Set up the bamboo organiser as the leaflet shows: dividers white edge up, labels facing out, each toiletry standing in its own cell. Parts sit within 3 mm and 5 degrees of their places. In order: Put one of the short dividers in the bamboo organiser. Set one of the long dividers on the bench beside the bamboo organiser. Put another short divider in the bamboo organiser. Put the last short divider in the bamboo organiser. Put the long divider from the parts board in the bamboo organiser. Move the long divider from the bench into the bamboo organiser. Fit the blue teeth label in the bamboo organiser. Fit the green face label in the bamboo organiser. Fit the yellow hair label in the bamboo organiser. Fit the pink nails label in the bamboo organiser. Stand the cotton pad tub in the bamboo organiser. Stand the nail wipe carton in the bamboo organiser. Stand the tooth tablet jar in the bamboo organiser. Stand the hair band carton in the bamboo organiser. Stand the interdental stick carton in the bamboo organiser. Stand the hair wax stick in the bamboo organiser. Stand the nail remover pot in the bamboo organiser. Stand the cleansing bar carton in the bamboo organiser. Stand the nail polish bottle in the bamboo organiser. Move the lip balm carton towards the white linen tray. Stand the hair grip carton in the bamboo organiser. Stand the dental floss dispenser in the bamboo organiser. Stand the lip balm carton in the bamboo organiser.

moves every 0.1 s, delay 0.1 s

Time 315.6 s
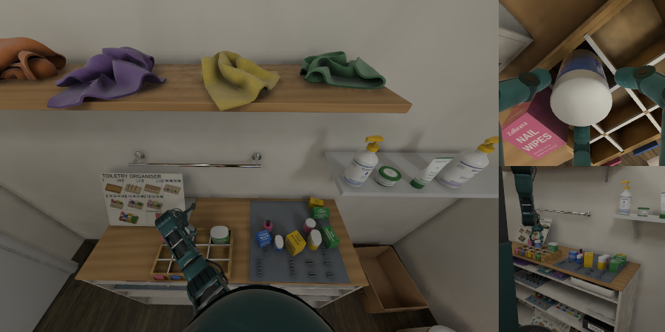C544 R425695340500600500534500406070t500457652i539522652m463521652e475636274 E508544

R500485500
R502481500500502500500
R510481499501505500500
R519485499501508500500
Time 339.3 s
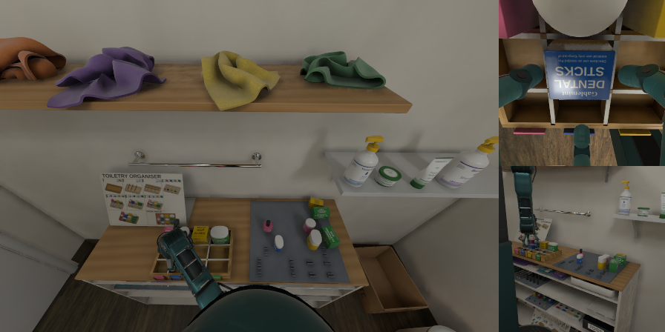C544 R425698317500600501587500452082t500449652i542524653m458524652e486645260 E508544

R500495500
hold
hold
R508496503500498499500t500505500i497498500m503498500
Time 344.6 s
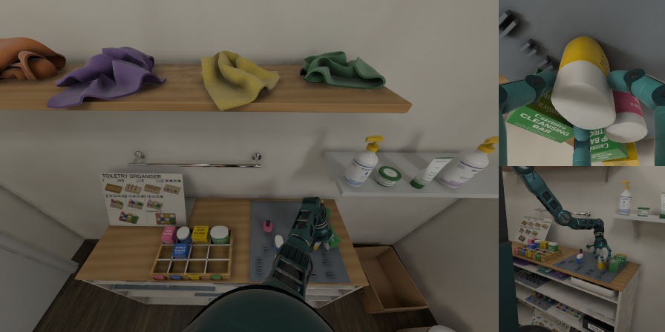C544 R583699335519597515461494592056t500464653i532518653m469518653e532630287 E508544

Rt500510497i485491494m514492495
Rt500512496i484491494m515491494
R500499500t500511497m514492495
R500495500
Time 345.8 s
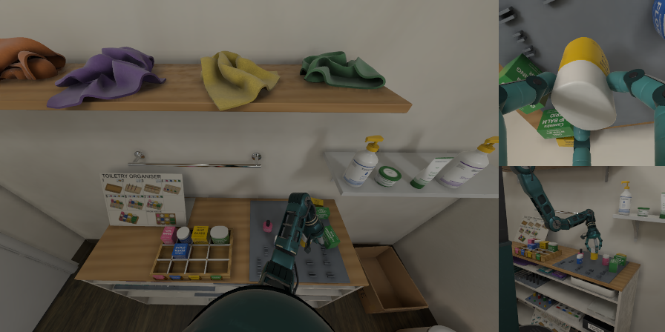C544 R566683333514598517433496574053t500465652i531518652m471517651e522638278 E508544

R437487492498470500500
R436492492499471500500
R436496492500472500500
R436498492500474501500
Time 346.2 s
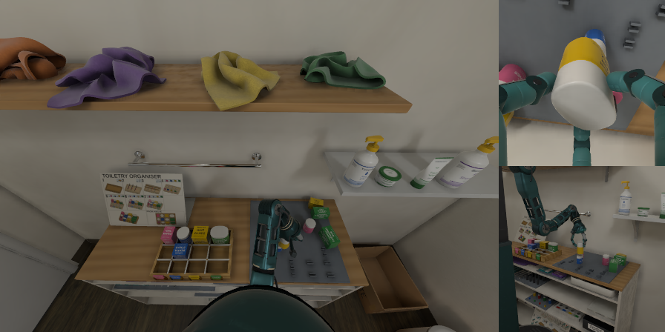C544 R538678329506598520407498538053t500465652i531518652m471517651e510645266 E508544

R436499493500475501500
R435501494500476501500
R435502494500478501500
R434503494500479502500
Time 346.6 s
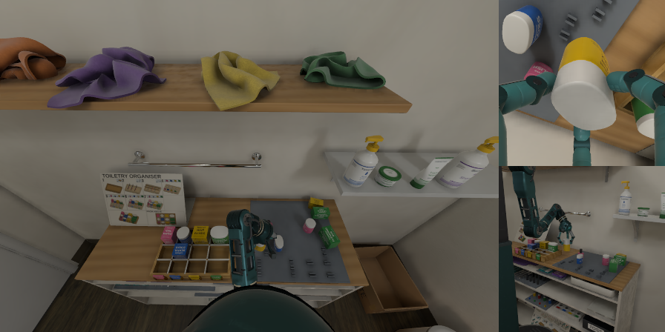C544 R509678326499598520400499501053t500465652i531518652m471517651e503648256 E508544

R434504494500480502500
R434504495500482502500
R434503496501483503500
R434503498501484503500i485490495m513493496
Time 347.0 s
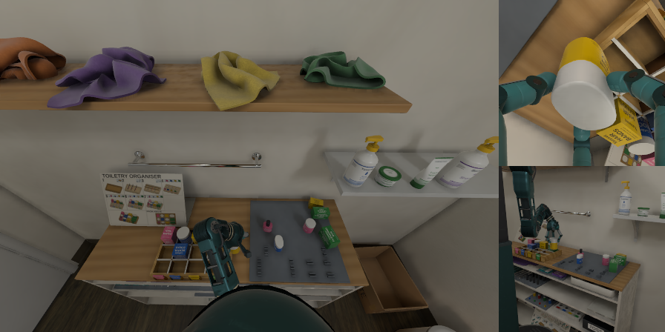C544 R484679324493598519403498476053t500465652i531518652m471517651e498648254 E508544

R434504499500486503500i485490495m513493496
R436506500500488503500i485490495m513493496
R442508502500490503500i485490494m513493496
R461511502500493502500i485490494m513493496
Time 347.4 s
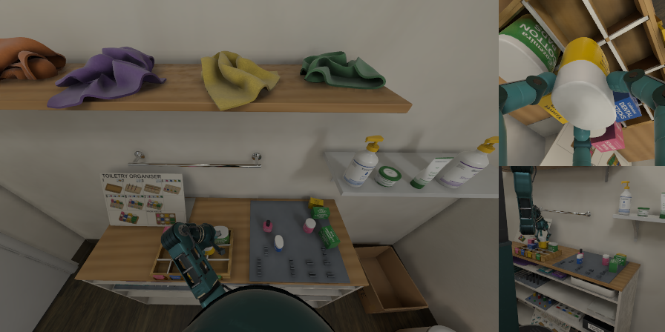C544 R453682322486597517412495454053t500465652i531518652m471517651e490646258 E508544

R481513502i485489494m513493496
R494509501i485489494m513493496
Ri485489495m513493496
Ri485489495m513493496
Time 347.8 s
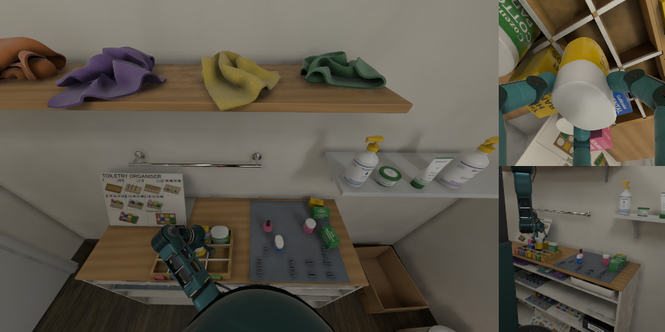C544 R445686323484597517414494450053t500465652i531518652m471517651e485644260 E508544

R500500501i485489494m513493496
Ri485489494m513493496
Ri485489494m513493496
R500500500t500509497i486490495m512494496
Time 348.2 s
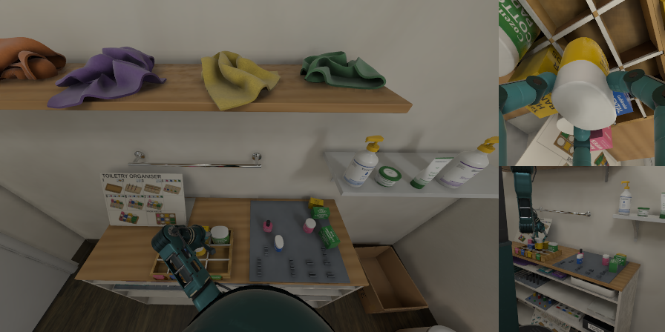C544 R445686323483597517414494450053t500465652i531518652m471517651e485644260 E508544

R500504500499499500500t500508497i488491495m510495497
R499510500499499499500t500507498i489492496m509496498
R499518500t500506498i490492496m508496498
R499524500499500499500i491492497m508497498
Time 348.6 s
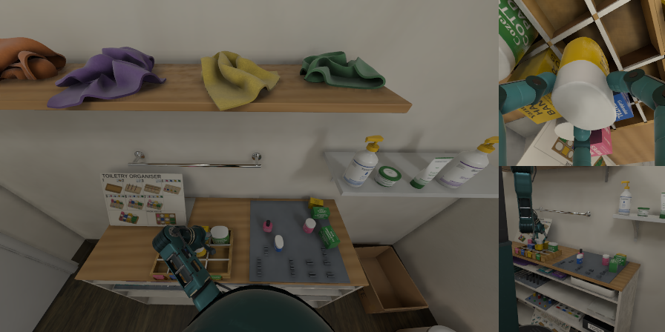C544 R445689323484597516414494449054t500465651i531518652m470517652e485644260 E508544

R500523499i491493497m507497498
R500517500t500506499i491493497m507497498
R500509500t500505499i491493497m507497499
R500504500i491493497m506497499
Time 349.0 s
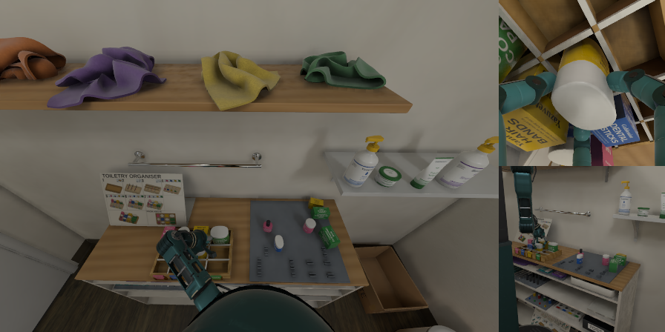C544 R445698323485598515414494449054t500464652i531518652m470517652e485644260 E508544

Ri492493497m506498498
Ri492493497m506498498
Ri492493497m506498498
Ri492493497m506498499
Rt500504499i493494498m505498499
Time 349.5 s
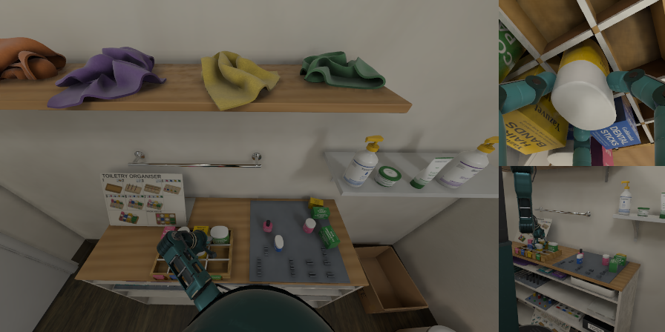C544 R444699323485598515414494449054t500464652i531518652m470517652e485644260 E508544

Rt500503499i495495498m503499500
Ri496495499m502500500
Rt500502500i497496499m502500500
Ri497496499m502500500
Ri497496499m501500500
Rt500502499i497496499m501501500
Rt500497500i502501500m498501500
hold
Rt500495501i502501500m498501500
Ri502501500m498501500
Rt500496500i502501500m498501500
Ri502501500m498501500
Rt500497500i502501500m498501500
Ri502501500m497501500
Rt500499500i502501500
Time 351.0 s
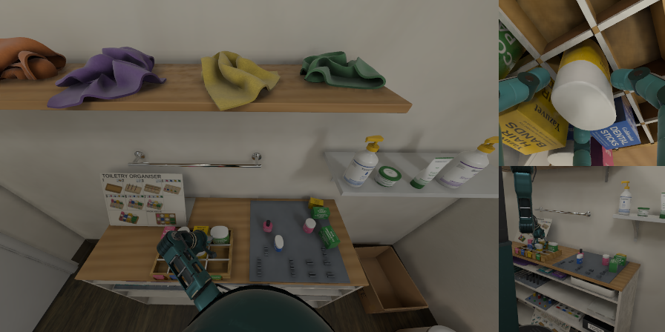C544 R444699323485598515414494449068t500456653i536521652m464521652e485644260 E508544

hold
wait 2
R501491500
R501481500
R500477500
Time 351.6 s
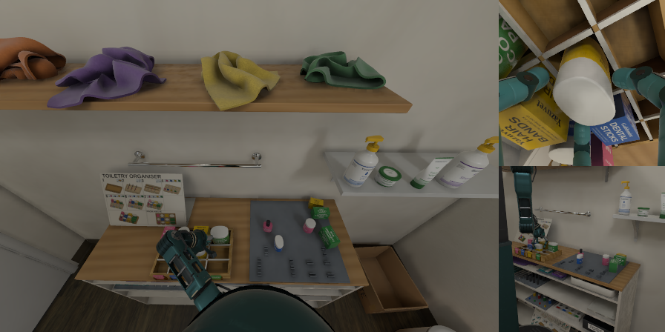C544 R445696323485598515414494449069t500456652i537521652m463521652e485644260 E508544

R500479500
R499487500
hold
hold
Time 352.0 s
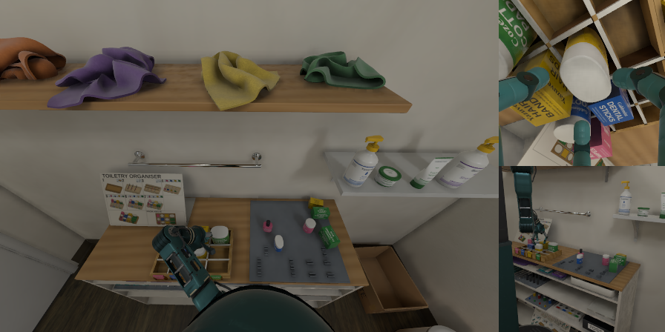C544 R445689323485598515414494449069t500456652i537521652m463521652e485644260 E508544

hold
R500499500
Re500505500
Re499510501
Re498513502
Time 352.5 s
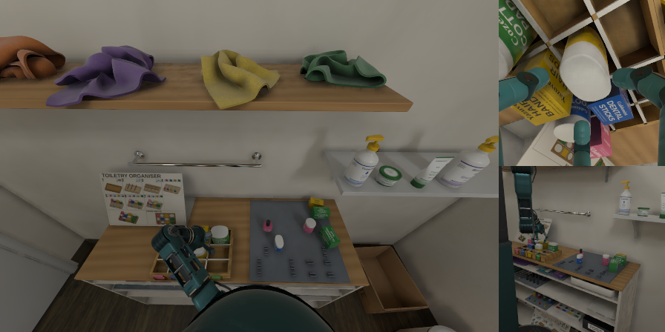C544 R445688323485598515414494449069t500456652i537521652m463521652e484643261 E508544

Re498514502
Re497515503
Re498513502
R501501500e498509502
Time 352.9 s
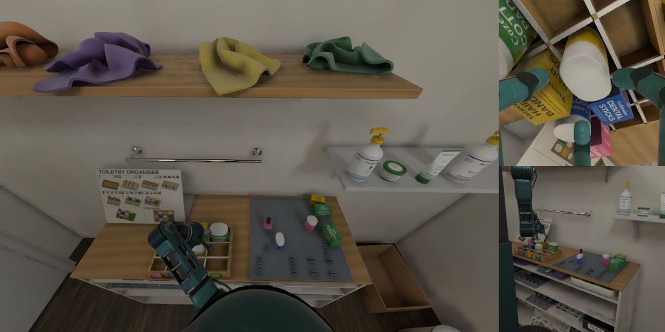C544 R445681323485598515414494449069t500456652i537521652m463521652e483643261 E508544

hold
R500500500
hold
hold
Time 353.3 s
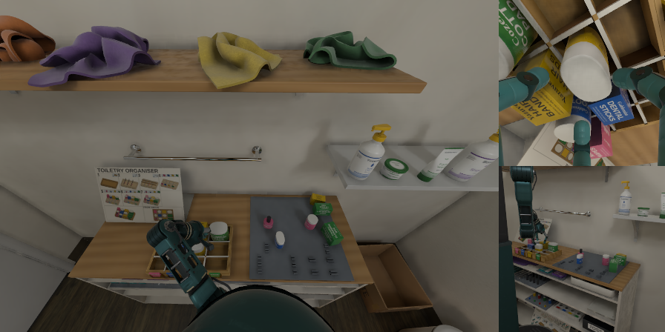C544 R445679323485598515414494449069t500456652i537521652m463521652e483643262 E508544

R508498500t500502500i499499500m501499500
R520495501501500499500t500503500i497498500m503498500
R536491503501500498500t500513498i484491496m516491496
R550488505500500498500t500501500i499499500m501499500
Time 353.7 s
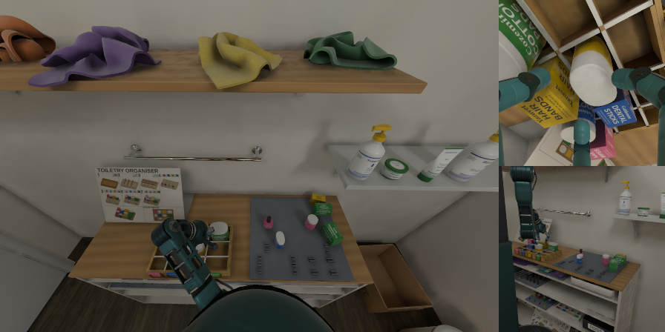C544 R451678323486598516414496449065t500458652i535520652m465520652e485644261 E508544

R558488508500501497500t500500501
R561490510500502497500t500496501
R561493511500503497500
R562495513500504497500
